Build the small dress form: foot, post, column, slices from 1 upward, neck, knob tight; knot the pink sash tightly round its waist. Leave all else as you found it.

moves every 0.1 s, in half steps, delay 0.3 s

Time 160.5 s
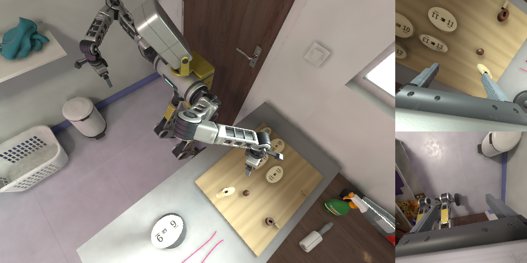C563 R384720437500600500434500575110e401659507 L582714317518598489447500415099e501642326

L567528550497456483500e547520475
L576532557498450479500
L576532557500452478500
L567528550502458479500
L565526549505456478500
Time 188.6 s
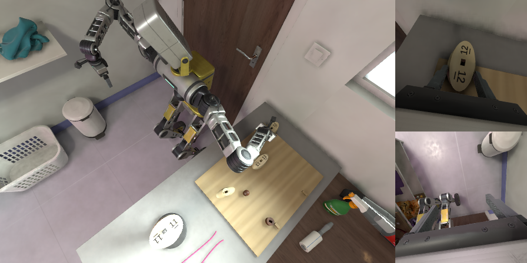C563 R384720437500600500434500575110e401659507 L629753384553571546566500425077e556681311

L512500508
L520500517
L527500525
L530502524
L524506519
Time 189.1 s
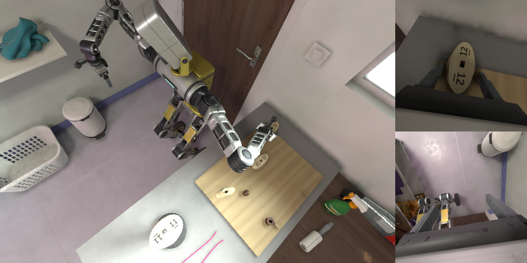C563 R384720437500600500434500575110e401659507 L631753385553571547566500425080e557682311

L516510513
L507508508
hold
L500500500
L500500500500500500460
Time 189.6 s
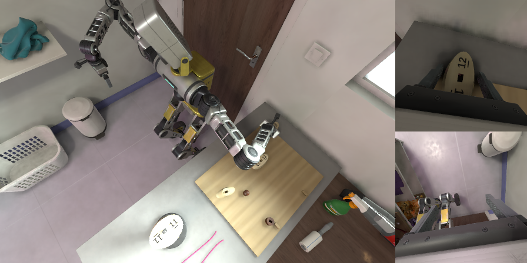C563 R384720437500600500434500575110e401659507 L637754390553571546566500425080e565685315

L501500498500500500460
L501500498500500500460
L500500500500500500490
L499500502500500500490
L499500502500500500490
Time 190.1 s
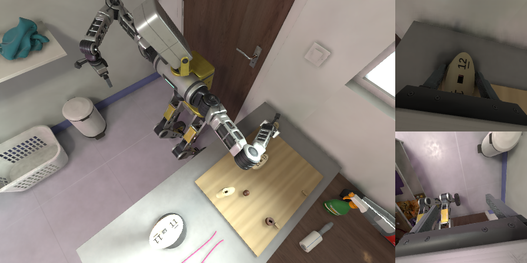C563 R384720437500600500434500575110e401659507 L637754390553571546566500425070e565685315

hold
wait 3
L498478499
L499454497
L500426496
L497406489500504500500e467480485
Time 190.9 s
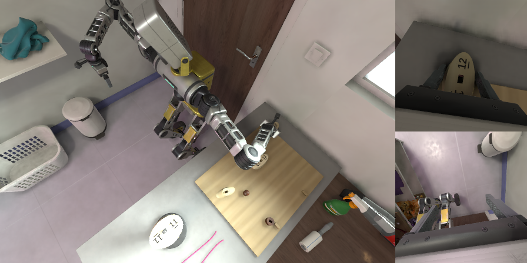C563 R384720437500600500434500575110e401659507 L637753390553571547566500424070e564684315

L480406460500520500500
L463420427500536500500
L454430405500546500500
L450440396500552500500
L447444392500554500500
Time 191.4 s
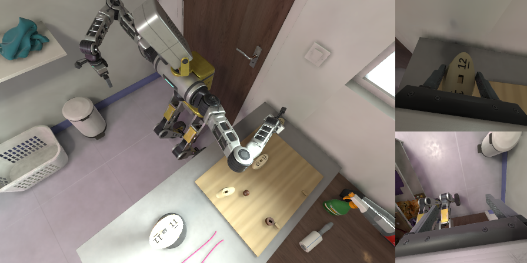C563 R384720437500600500434500575110e401659507 L632730382559571538554500416070e551679309

L447446389500554500500
L447446389500554500500
L445446389500554500500
L444446390500554500500
L442444389500554500500
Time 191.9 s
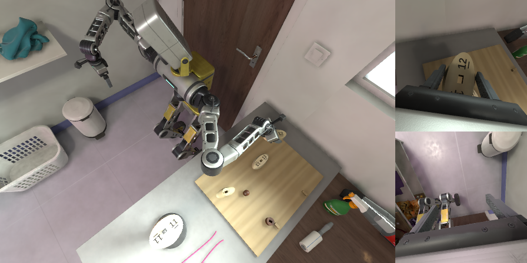C563 R384720437500600500434500575110e401659507 L619716356570571509513500401070e527676305

L442444389500554500500
L440444388500554500500
L437444391500554500500
L432444396500554500500
L424444403500554500500
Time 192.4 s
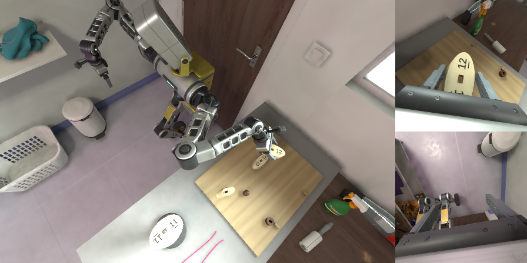C563 R384720437500600500434500575110e401659507 L604701326566570475465500406070e504673310

L415442412500554500500
L404442424500554500500
L399442435500554500500
L394442439499554502500
L393444441499552502500
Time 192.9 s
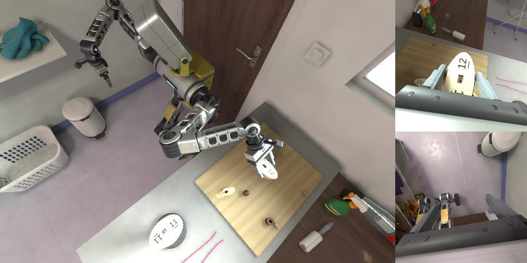C563 R384720437500600500434500575110e401659507 L580684299544571444421501439070e487665321

L392444443500552500500
L390444443500554500500
L391442446499554502500
L391442446499552502500
L391442446499552502500
